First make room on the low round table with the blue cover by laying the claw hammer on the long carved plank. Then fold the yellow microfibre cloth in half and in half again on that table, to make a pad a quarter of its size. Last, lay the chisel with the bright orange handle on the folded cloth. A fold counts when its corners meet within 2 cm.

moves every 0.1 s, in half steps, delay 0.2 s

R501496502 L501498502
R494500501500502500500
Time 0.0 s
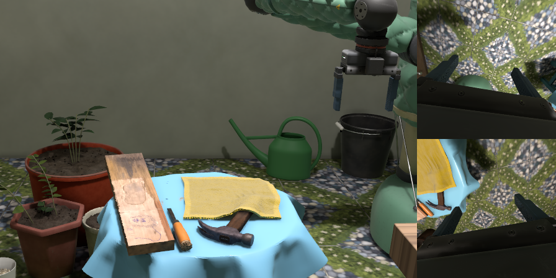C520 R590585538500600500600500508110e542530655 L742599507500600500400500492110e853565563

R483508498500504500494
R462524494500508500500 L501496502
R440540488500512500494
R424552483500514500500
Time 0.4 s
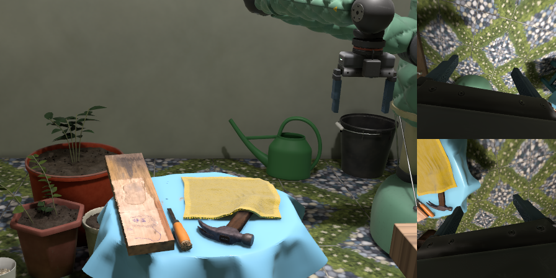C520 R586587537500600500600500505104e541532656 L742599507500600500400500492110e852565563

R413560480498516501495
R408562481498518501500
R408562481499518503494
R410560480499518503500
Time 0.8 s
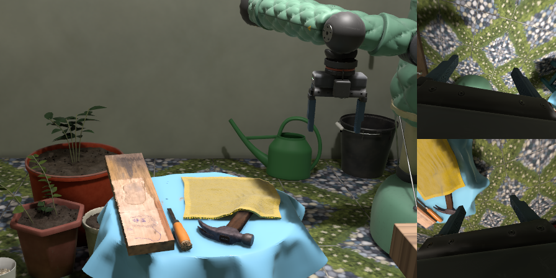C520 R569600532501600500600499494093e539542656 L742599507500600500400500492110e853565563

R409562482501518502493
R408562481500518500500
R408562481498518501493
R408562481498518501500
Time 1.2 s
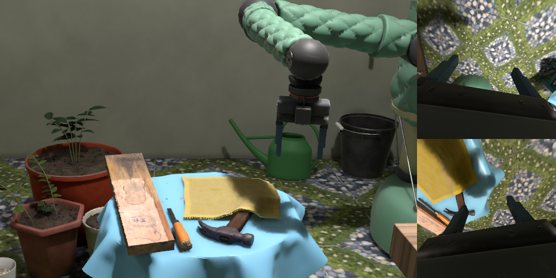C520 R550614528501600501598500481080e539546653 L742599507500600500400500492110e853565563

R408562481498518501494
R412558479499518503500
R419552479499516503500
R436542484498512501500
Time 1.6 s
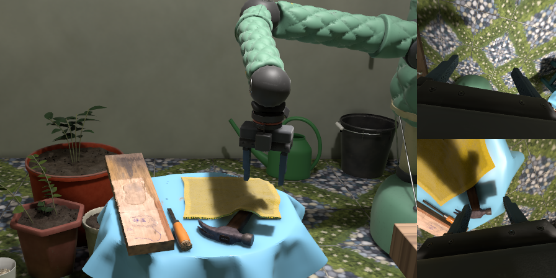C520 R531628523500600501595500468067e541544646 L742599507500600500400500492110e853565563

R458526491498508501500
R479510496498506501500
R493500499498502501497
hold
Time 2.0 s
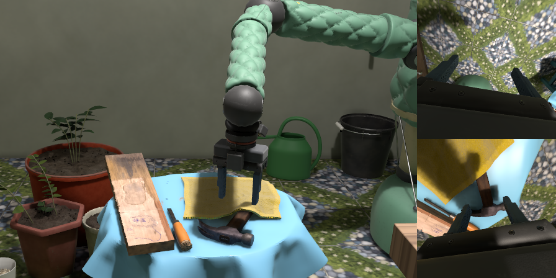C520 R520635520500600500592500462067e542542640 L742599507500600500400500492110e853565563

R502494503500500500497
hold
hold
hold
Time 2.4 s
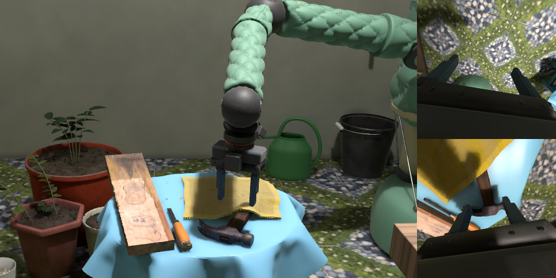C520 R520635520500600500592500462064e543542640 L742599507500600500400500492110e853565563

hold
R500494504
R501490506
R502490508
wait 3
